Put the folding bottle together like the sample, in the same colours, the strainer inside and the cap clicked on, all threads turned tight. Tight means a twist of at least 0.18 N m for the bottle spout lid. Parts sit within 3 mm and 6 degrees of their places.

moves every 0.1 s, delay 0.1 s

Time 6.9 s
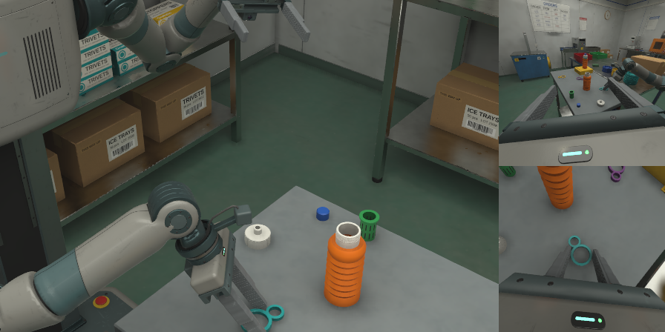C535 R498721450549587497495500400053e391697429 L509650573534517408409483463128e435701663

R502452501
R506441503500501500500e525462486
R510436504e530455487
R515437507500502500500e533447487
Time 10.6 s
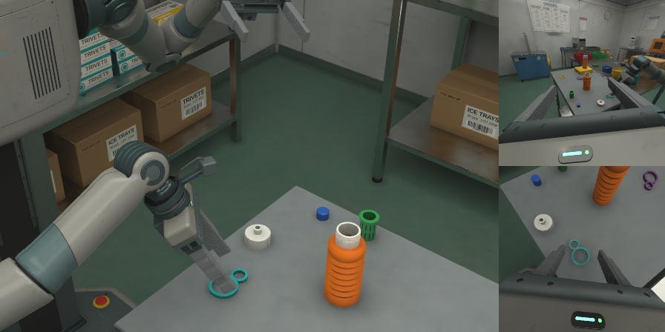C535 R484714471547588506513499401082e390688420 L509650573534517408409483463128e435701663

R499510500
R499518500501500500492
R498522499501501500491
R498520499
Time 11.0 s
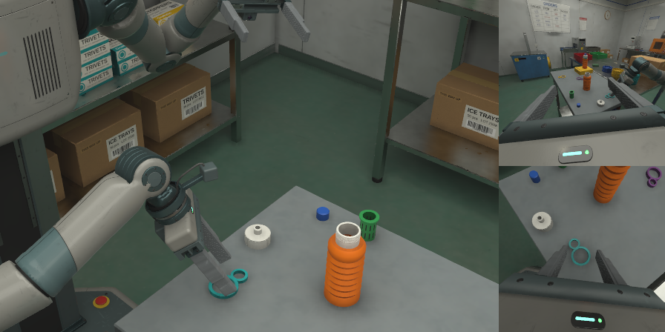C535 R484718471547588506513500401070e389689421 L509650573534517408409483463128e435701663

R498514500500500500500
R499507501
hold
R499500500
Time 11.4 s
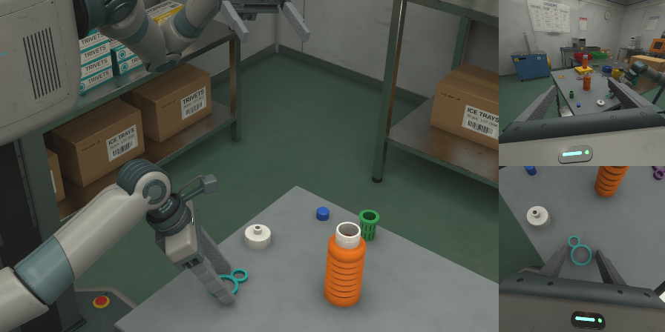C535 R484723471547588506513500401070e387692422 L509650573534517408409483463128e435701663

R499499500500500500480
hold
hold
R499499500
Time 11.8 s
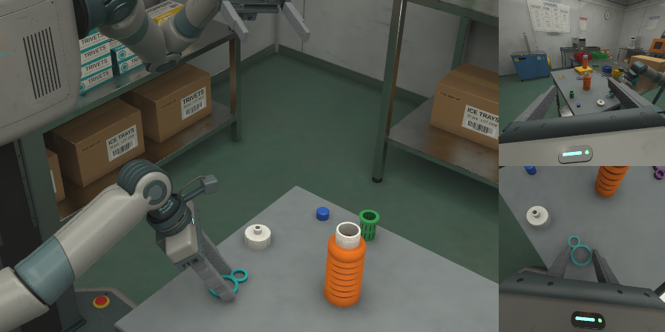C535 R484723471547588506513500401053e387692422 L509650573534517408409483463128e435701663

hold
R499499500500500500496
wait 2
R499491500
R499481500500501499500
R503464499500502499500
R507451499500503500500
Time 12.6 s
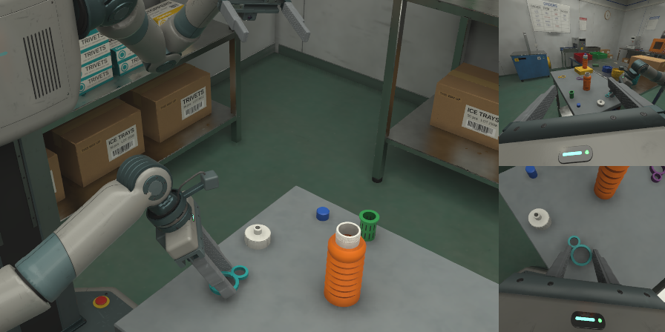C535 R484720471547588506512500401053e388691421 L509650573534517408409483463128e435701663

R516442498500504500500
R525439497500505500500
R534442497500506500500
R541446496500507500500
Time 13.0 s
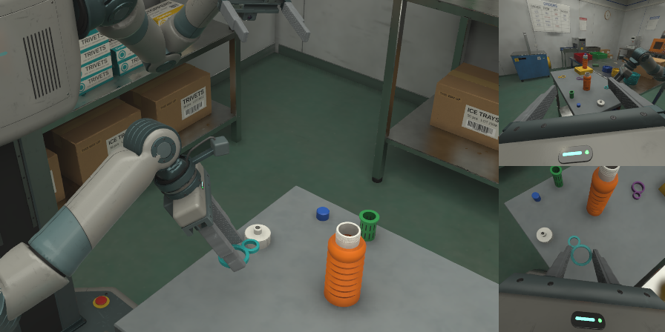C535 R490702470547588504507500400053e397682421 L509650573534517408409483463128e435701663

R547452496500507500500
R552456495499507499500
R556462495499507499500
R559467495499508499500
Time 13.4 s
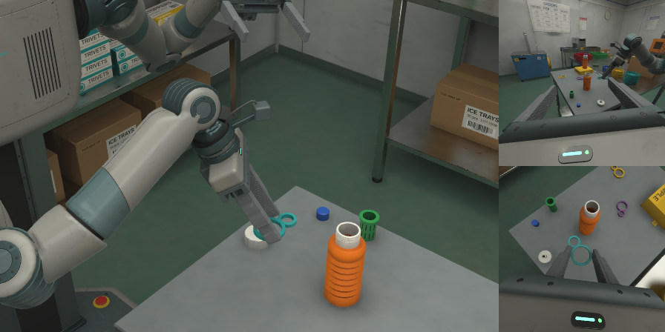C535 R507686469547588500500500400053e412668425 L509650573534517408409483463128e435701663

R562474494500508499500
R563481494500508498500
R556493494499507498500e530477534
R544503495499506498500e523487530
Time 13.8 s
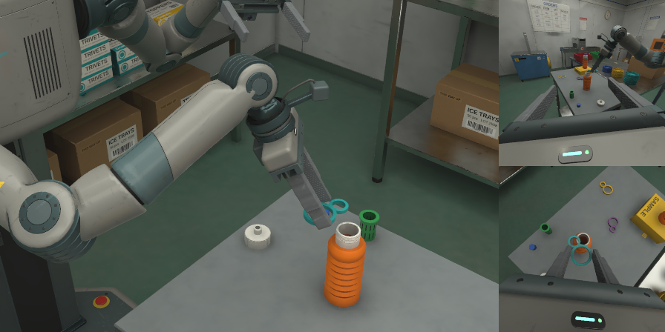C535 R527678467546589496491501400053e425655435 L509650573534517408409483463128e435701663

R527512497e513498520
R513514498e505505511
R503512498
hold
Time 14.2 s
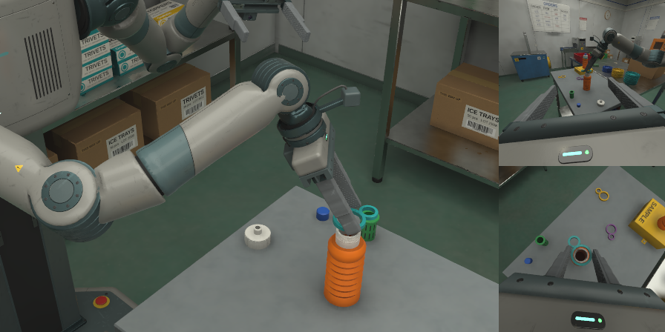C535 R537682466547588493486500401053e430653443 L509650573534517408409483463128e435701663

hold
hold
hold
R498502500
R498506500
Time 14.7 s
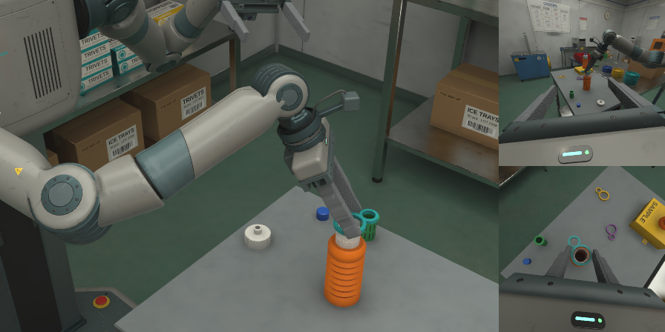C535 R537683466547588493487500401053e430654443 L509650573534517408409483463128e435701663

R498513500
R498519500
R498519500
R498515500500500500517
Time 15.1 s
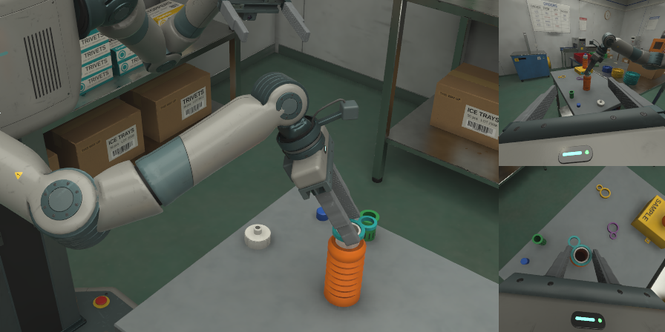C535 R537688466547588493487500401053e430656443 L509650573534517408409483463128e435701663

R498508500
hold
hold
hold
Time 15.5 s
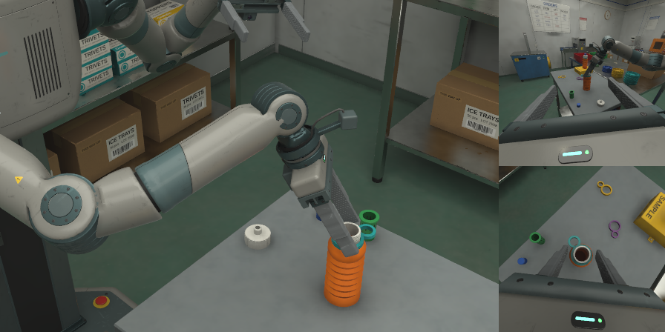C535 R537691466547588493487500401070e429658443 L509650573534517408409483463128e435701663

R499499499
hold
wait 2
R495492501 L502501494
R491485501 L506505486
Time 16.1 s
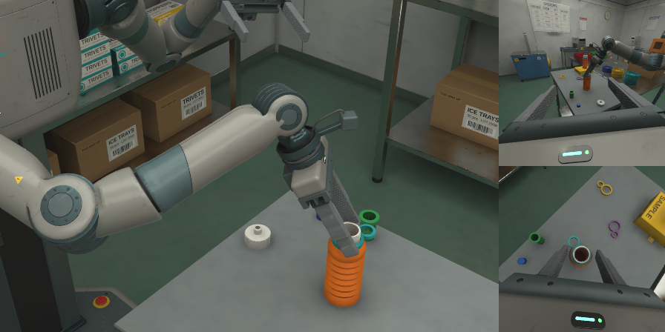C535 R537691466547588493487500401070e429658443 L509650573534517408409483463128e435701663

R484476501500501499500 L514511472
R476474499 L521517461
R463480495500502498500 L527522452501500501500
R451492490499503497500 L529525448503500502500
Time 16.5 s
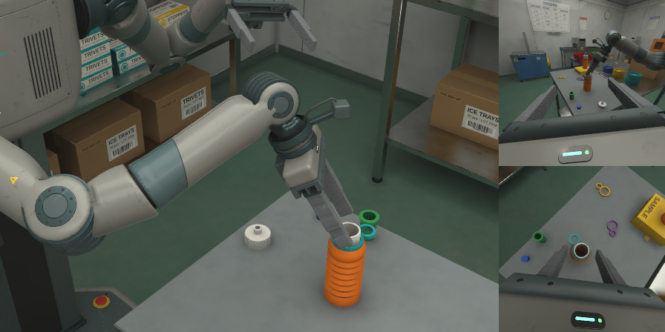C535 R533685466548588493486500401070e428657440 L513653565534517407409482463128e439701661

R443506485499505496500e464531467 L530527447507500505500
R440516483499505496500e458538468 L529528447511500508500
R440524482500505496500 L527529451515500511500
R442530482500505496500 L525528456517499512494
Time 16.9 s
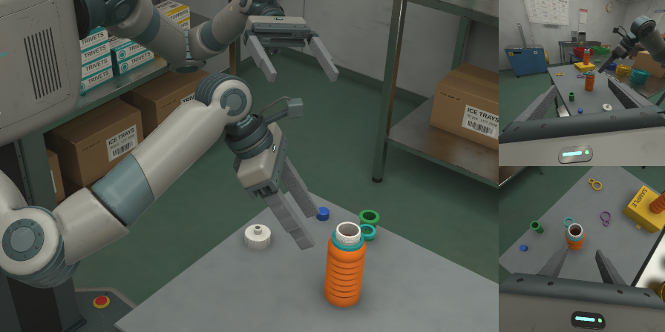C535 R516685462551585490481499402070e417665429 L523662548532524408409480463128e455698659

R446535483500505496500 L523527462519497513500
R453538485499504497500 L521524466519495512488
R466533489499503498500 L519522470518494511500
R479526493500502499500 L517520474517493509488
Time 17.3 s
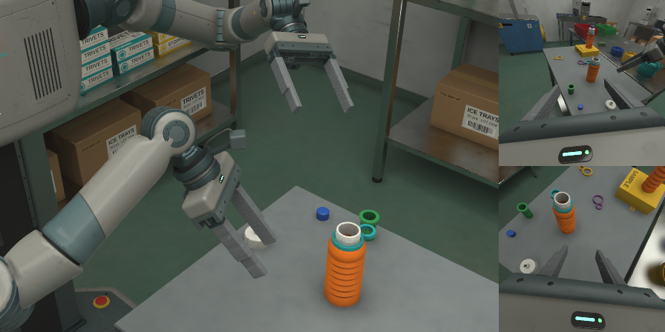C535 R499695456555582487476500403070e400678421 L531671534529545416413475457110e479682657

R489516497500502499500 L515517479515493508500e552429486
R495509499 L513514485513493506500e542437486
R497503500 L511511489511494504500e531463484
L509510491509494503500e523495476
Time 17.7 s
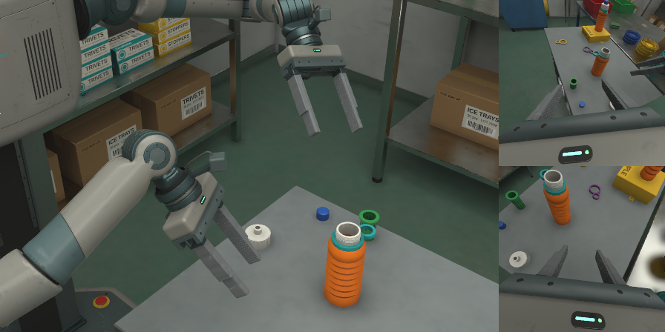C535 R494703455556582485474500404070e394683419 L536678525529562427419475447098e497660653

L509510489509494503488e521523464
L512513484511492504500e524542445
L514516479513491504488e527545430
L516519475516489504500e529539422
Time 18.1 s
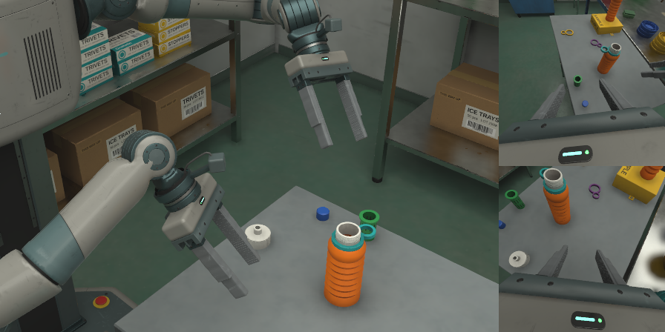C535 R493703455556582485474500404070e394683420 L540682522531571437424478439086e504662643

L518520473517487503493
L519523471517485501500
L520525470516485500500
L518529472514487498500
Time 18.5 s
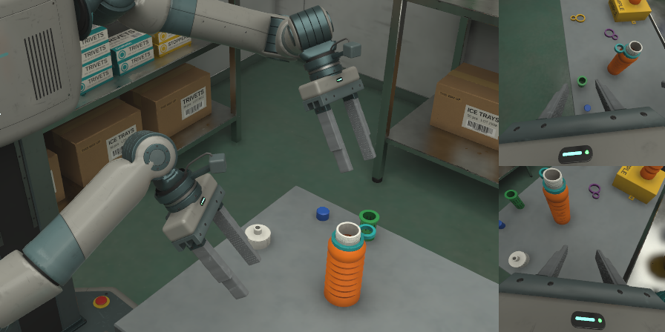C535 R494703455556582485474500404070e394683420 L547689513535582455434488426067e513673618

L516530477511490498500
L510528485506493498500
L505522493
L500514498
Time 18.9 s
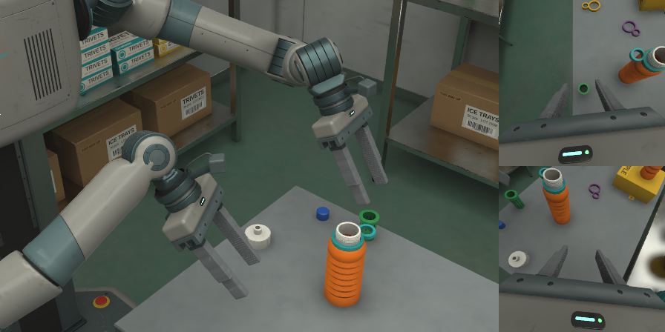C535 R494703455556582485474500404070e394683420 L553699505541587472444500417067e516678599

hold
hold
hold
hold
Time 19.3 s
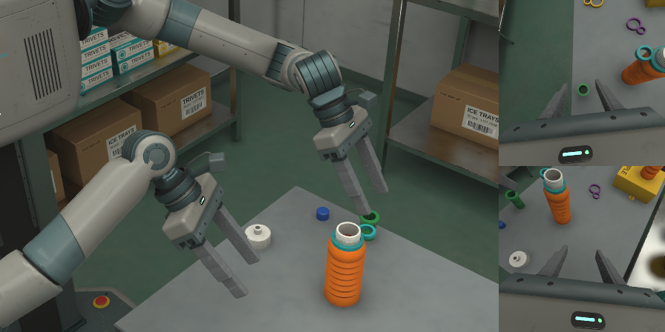C535 R494703455556582485474500404070e394683420 L553703504542587473446500416067e515680599

hold
L498498500
L498497500
hold
L498497500
hold
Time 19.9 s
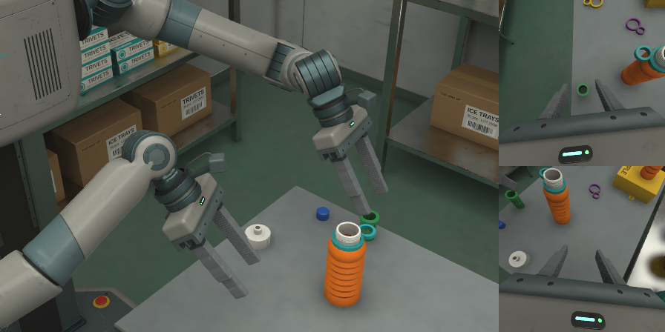C535 R494703455556582485474500404070e394683420 L553703504542586473445500416067e515680599

hold
L499503500
L500509500501500500490
L500517499
L501522499
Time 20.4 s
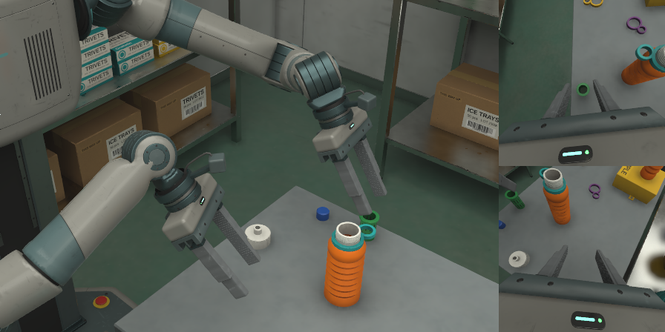C535 R494703455556582485474500404070e394683420 L553704504542587473445500416057e515680599

L500520499
L500514500
hold
hold
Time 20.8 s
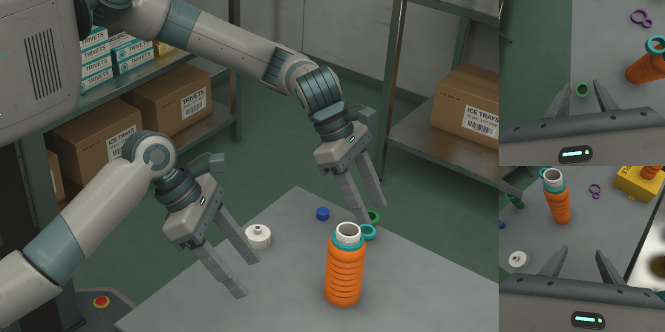C535 R494703455556582485474500404070e394683420 L553711504542587473445500416057e514682600

hold
L498499500500500500478
hold
hold
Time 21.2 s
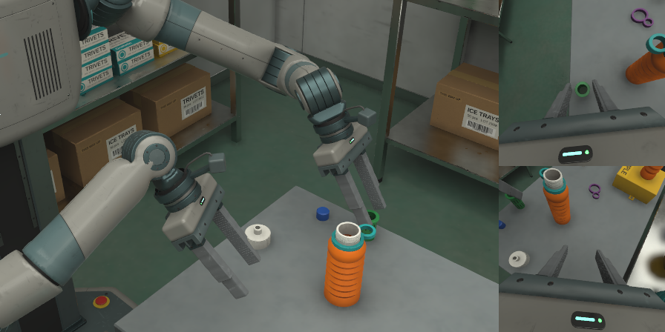C535 R494703455556582485474500404070e394683420 L553711504542587473445500416039e513683600

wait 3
L499491500
L499481499
L497463494500502500500
L494450489500504500500
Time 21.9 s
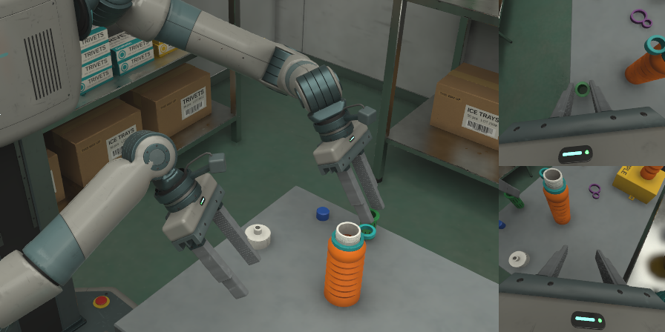C535 R494703455556582485474500404070e394683420 L553709504542587473445500416038e514682600

L490440480500506500500e520466475
L486439472500507500500e522458471
L483441464500508500500e522453466
L480445459500508500500e520451464
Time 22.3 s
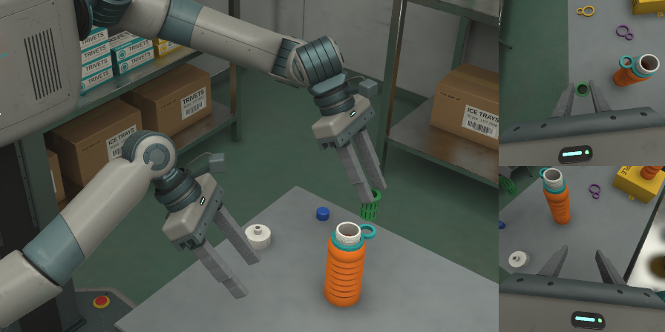C535 R494703455556582485474500404070e394683420 L551692498540587471441501419038e519673593

L479449455500508500500e516454459
L477453451499509500500e512455457
L475459448499509500500e507463453
L474466446499509500500e503468452
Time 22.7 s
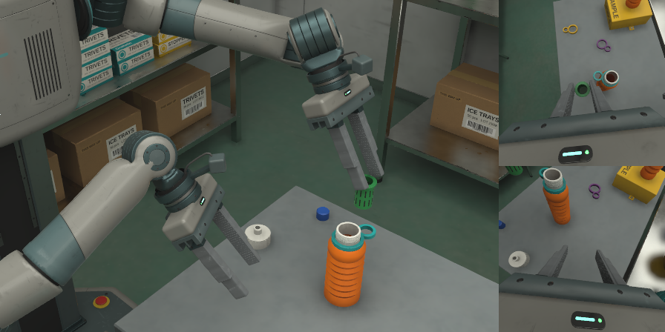C535 R494703455556582485474500404070e394683420 L545675484537587468434501425038e525657580

L477480452500508500500e501474461
L482493462500507500500e499484471
L489505477
L493511489
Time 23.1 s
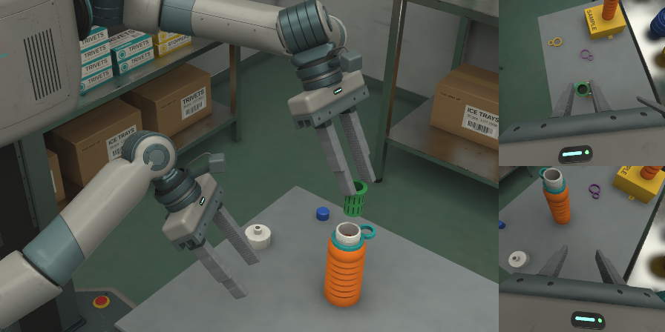C535 R494703455556582485474500404070e394683420 L538667468534587464427501432038e526647566

L497510497
hold
hold
hold
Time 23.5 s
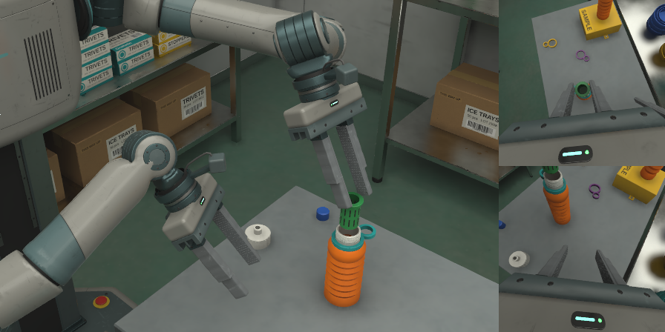C535 R494703455556582485474500404070e394683420 L536671465533587463426500433038e526648565

hold
L499501500
L499505499
L499514499
L499522499
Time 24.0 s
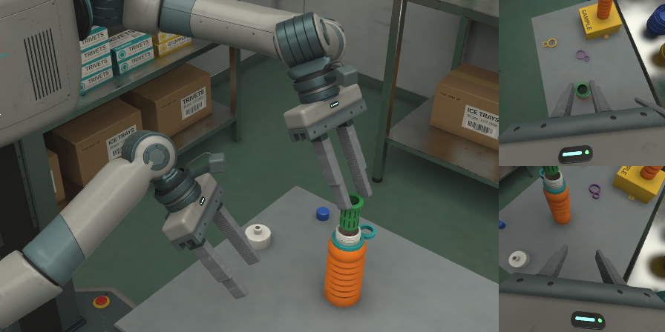C535 R494703455556582485474500404070e394683420 L536671465533587463426500433038e526649565

L499529500
L498532500
L499526500
L498517500499500500517
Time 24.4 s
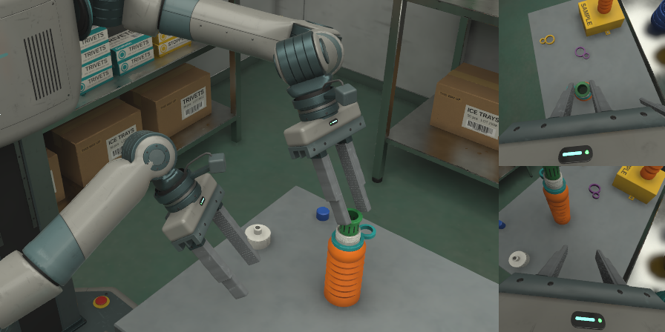C535 R494703455556582485474500404070e394683420 L537680464533587463426500433038e525653567

L499507500
hold
hold
hold
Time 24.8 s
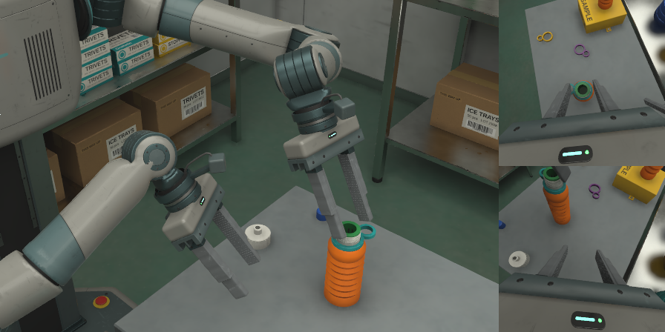C535 R494703455556582485474500404070e394683420 L536685464533587463426500433055e524656568

hold
R495497495 L496493504501500500500
R490495490500501500500 L491488508501499501500
R481493480500503500500 L481487519503495504500
R475494475500505500500 L470492529506491508503e503488503
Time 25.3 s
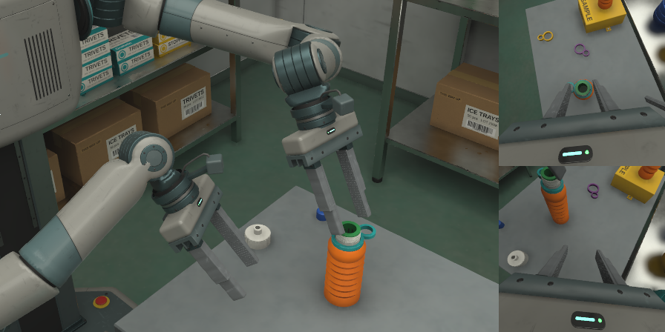C535 R492702453556582485473500404070e393683419 L535683466533587463426500433055e525656568

R476499476500505500500 L461501538508487511500e506478509
R483504483500504500500 L457509542509485513509e507472513
R491505491 L456517544509484514500e506473514
L456522544510484514507e505479515
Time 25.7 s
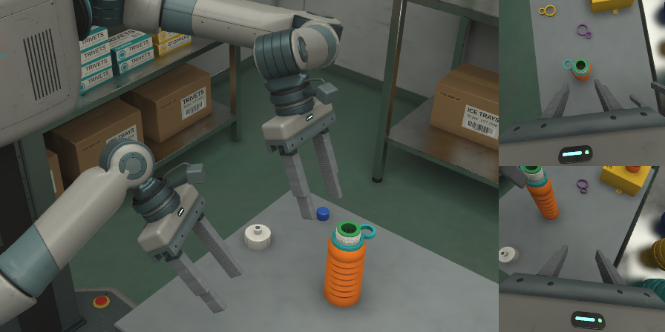C535 R485702446555582482468500405070e386683415 L523683478527593475437497423064e526650571

L457526543510484514500e504483515
L457528542510484515507e502492513
L457532541510484515500e500504512
L458535538510484515500
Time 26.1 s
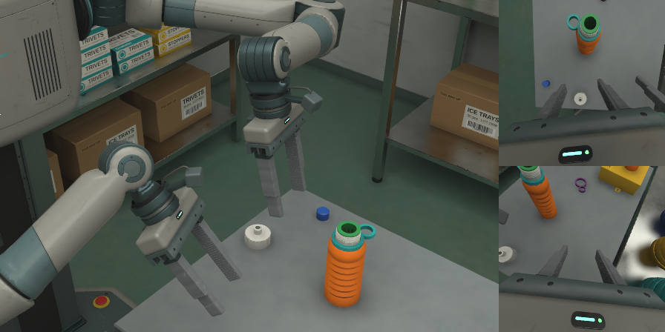C535 R485703445554582482468500405070e385684414 L510692492515598488452497412078e528644577

L465537532509486513500
L473536524507488511500
L484530514
L491522507
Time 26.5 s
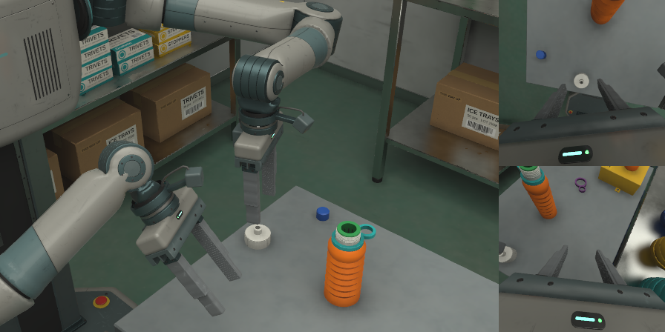C535 R485703445554582482468500405070e385684414 L499706502501600499468500405078e527651581

R498499500 L496513502501499501500
hold
hold
hold
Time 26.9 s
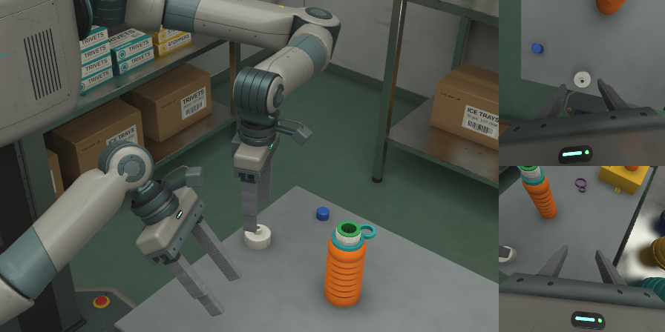C535 R485703445554582481468500405070e385684414 L498709503500600500469500405078e526653582

hold
L499504500500500500497
L500511499500500500493
L500521499
L500527499500500500495
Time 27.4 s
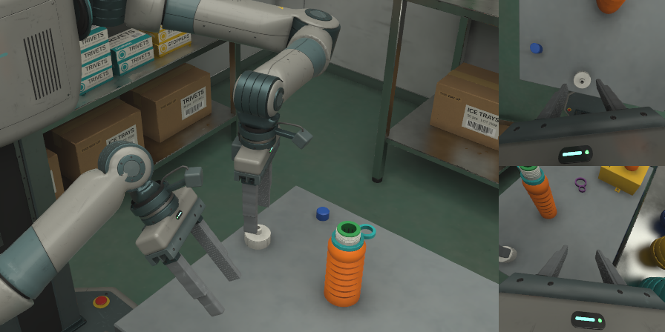C535 R485703445554582481468500405070e385684414 L498711503500600500469500405071e526653582

L499529499
L499528500
L499521500
L499513500
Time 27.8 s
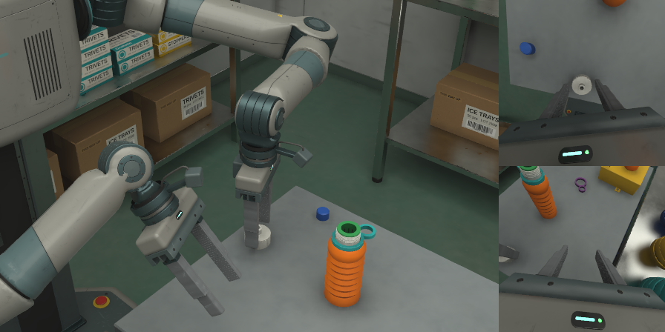C535 R485703445554582481468500405070e385684414 L498721502500600501469501405066e525658582

L499505500
hold
L499500500
L499499500499500500479
